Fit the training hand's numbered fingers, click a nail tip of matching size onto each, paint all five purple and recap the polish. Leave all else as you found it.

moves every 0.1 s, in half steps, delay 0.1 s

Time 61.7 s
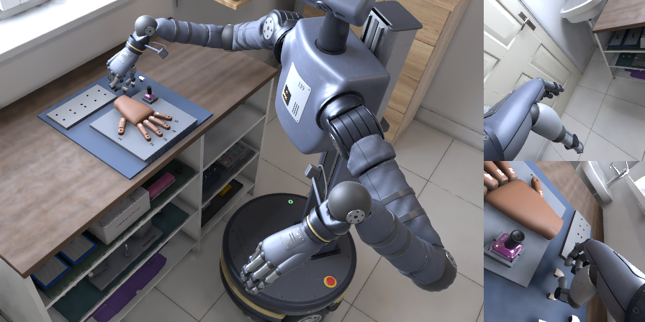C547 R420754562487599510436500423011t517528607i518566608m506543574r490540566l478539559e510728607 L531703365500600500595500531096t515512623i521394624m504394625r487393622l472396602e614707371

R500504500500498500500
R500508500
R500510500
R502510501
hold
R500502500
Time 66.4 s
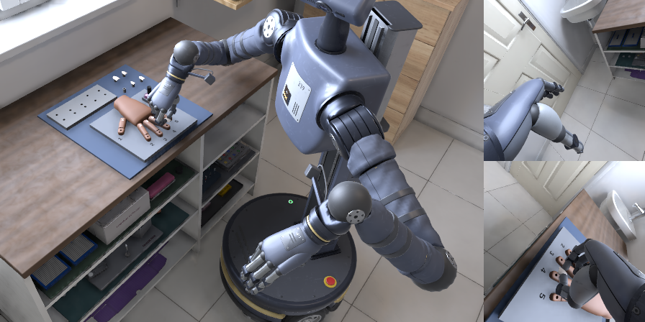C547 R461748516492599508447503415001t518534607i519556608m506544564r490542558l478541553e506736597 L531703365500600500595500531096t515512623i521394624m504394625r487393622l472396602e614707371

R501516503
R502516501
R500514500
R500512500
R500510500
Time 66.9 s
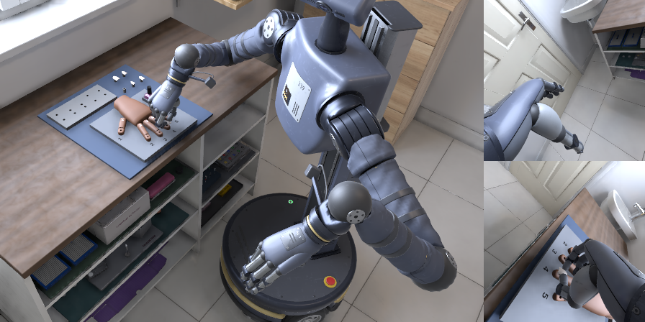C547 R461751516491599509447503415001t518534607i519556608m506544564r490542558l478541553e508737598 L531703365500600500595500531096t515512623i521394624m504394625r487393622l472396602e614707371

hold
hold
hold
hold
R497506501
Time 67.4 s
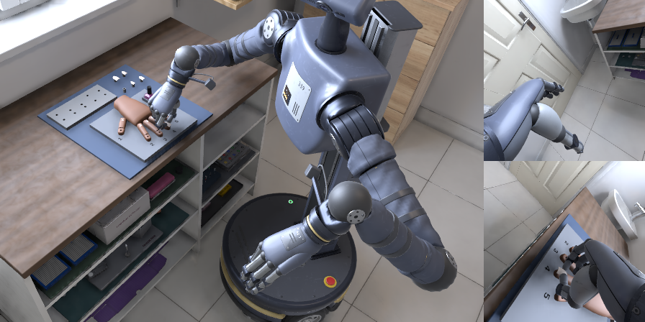C547 R461752516491599509447503415001t518534606i519556608m506544564r490542558l478541553e509737598 L531703365500600500595500531096t515512623i521394624m504394625r487393622l472396602e614707371

R497508501
R500508500
R500510500
hold
hold
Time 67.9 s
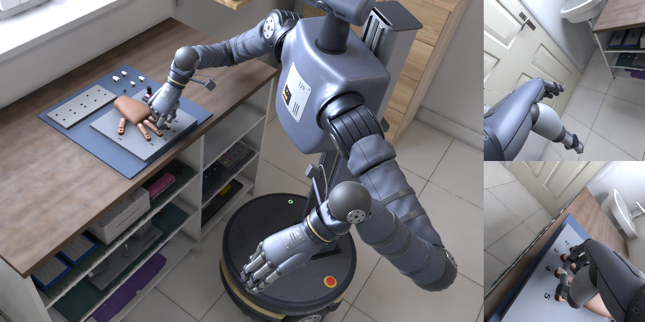C547 R461753516491599509447502415001t517534606i519557608m506544564r490542558l478541553e509737598 L531703365500600500595500531096t515512623i521394624m504394625r487393622l472396602e614707371

hold
R500502500
R500498500
hold
hold
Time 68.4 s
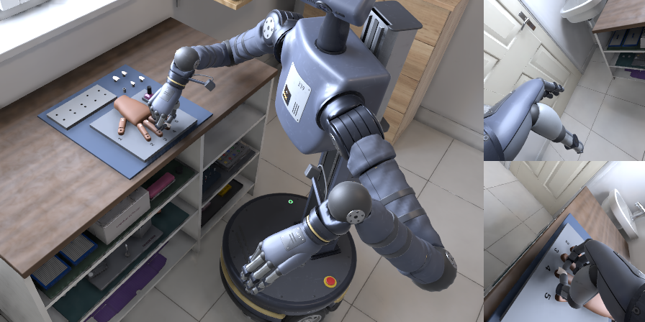C547 R461753516491599509447503415001t517534606i519556608m506544564r490542558l478541553e509737598 L531703365500600500595500531096t515512623i521394624m504394625r487393622l472396602e614707371

hold
Ri501497499
Rt500501500i500499500
R500498500t500499500i500501500
Rt500497500i499502500
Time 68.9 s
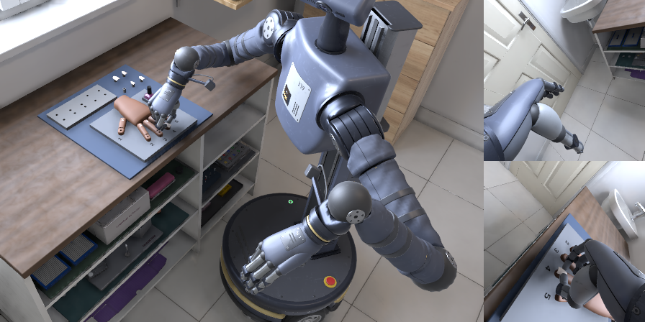C547 R461753516491599509447503415001t517534606i519557608m506544564r490542558l478541553e509737598 L531703365500600500595500531096t515512623i521394624m504394625r487393622l472396602e614707371

Rt500496500i499504500
Rt500496500i499507500m500499503r500500502l500500502
Rt500498500m500500506r500499504l500499504
Rm500499507
R499498502m500500506r500500503l500500503
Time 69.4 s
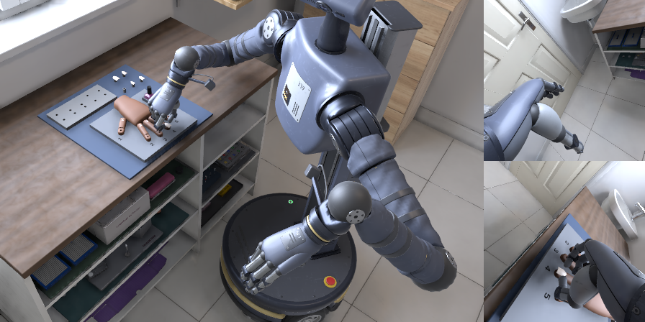C547 R461753516491599509447503415009t517529606i518564608m506544569r490541561l478540556e509737598 L531703365500600500595500531096t515512623i521394624m504394625r487393622l472396602e614707371

R498482504r500500503l500500502
R497462507m500500502
R487436518501502503500r500500502l500500501
R477420535m500500501r500500502l501500501
R463438560500504500500e489464528
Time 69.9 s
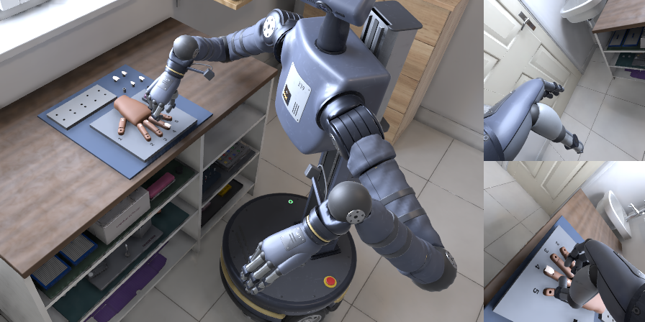C547 R459742520490599509446502416009t517529606i518564608m506543574r490541565l478540558e505734599 L531703365500600500595500531096t515512623i521394624m504394625r487393622l472396602e614707371

R448470582499506502500r500499501e516468541
R441490592499506502500l500499501e531472548
R441498594501506503500e531474541
R440502591501508503500
R440502591501508503500
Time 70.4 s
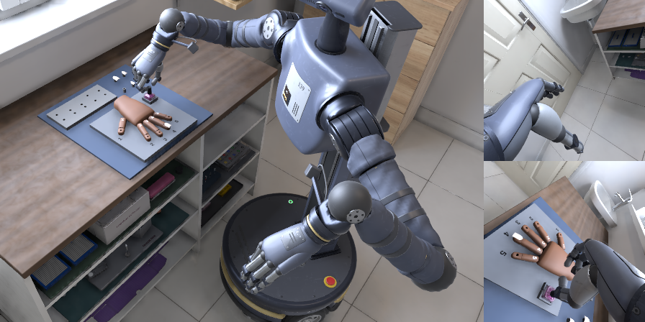C547 R444736542489599509442501419009t517529606i518564608m506543574r490540566l479539560e509725609 L531703365500600500595500531096t515512623i521394624m504394625r487393622l472396602e614707371

R441500594501506503500
R441504592500506504500
R446524581501506503500
R459548565501506503500
R473568543
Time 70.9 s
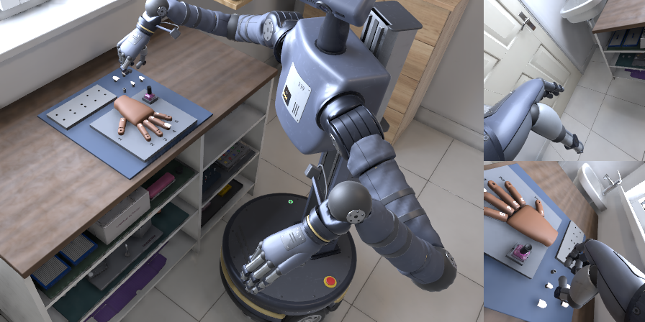C547 R429739566488599510437500422009t517529606i518564608m506543574r490540566l479539560e513721614 L531703365500600500595500531096t515512623i521394624m504394625r487393622l472396602e614707371

R486578520
R495560506
R500534500
R500514500
hold
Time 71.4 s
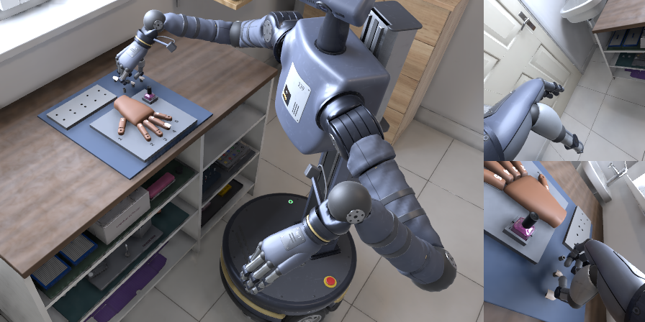C547 R426754571487599510436499423009t517529606i518564608m506543574r490540566l479539560e517726612 L531703365500600500595500531096t515512623i521394624m504394625r487393622l472396602e614707371

hold
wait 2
R503504499500502500500
R503508499500504500500
R500512500500504500500
R500510500500504500500
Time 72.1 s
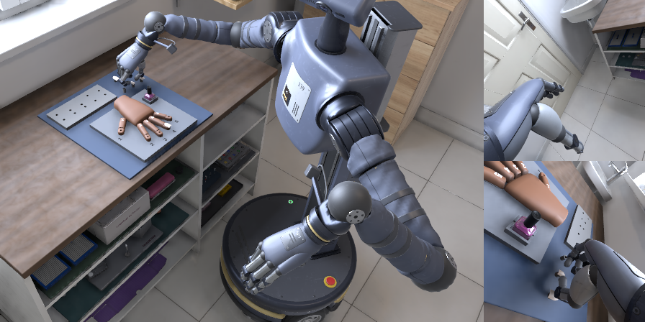C547 R426755570487599510435499424009t517529606i518564608m506543574r490540566l479539560e518727612 L531703365500600500595500531096t515512623i521394624m504394625r487393622l472396602e614707371

R500506500
R500502500
hold
hold
hold
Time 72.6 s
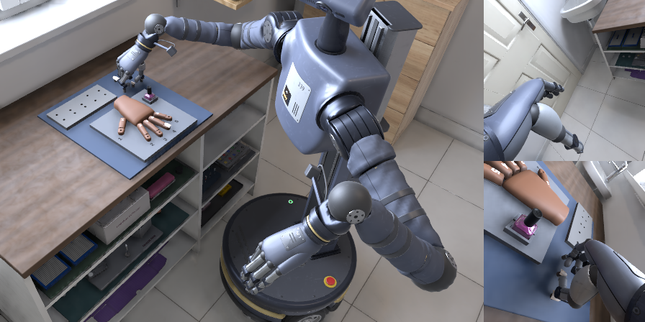C547 R426757570487599511434499425009t517529606i518564608m506543574r490540566l479539560e518728612 L531703365500600500595500531096t515512623i521394624m504394625r487393622l472396602e614707371

Rt500505500i501494500
hold
Ri500494500
Ri500494500
Rt500501500i501494500
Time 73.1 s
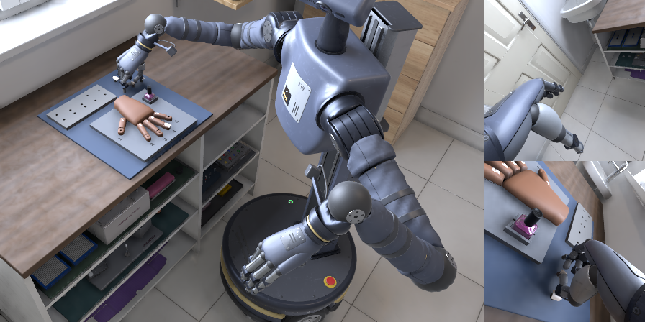C547 R426757570487599511434499425002t517534606i518559608m506543574r490540566l479539560e518728612 L531703365500600500595500531096t515512623i521394624m504394625r487393622l472396602e614707371

Rt500502500i501494499
Rt500499500i500499499
Rt500502498i500497497m500500499r500501498l500500499
Rt501503498i501496497m500500497r500500497l501500497
Rt501504498i501496498r500500497
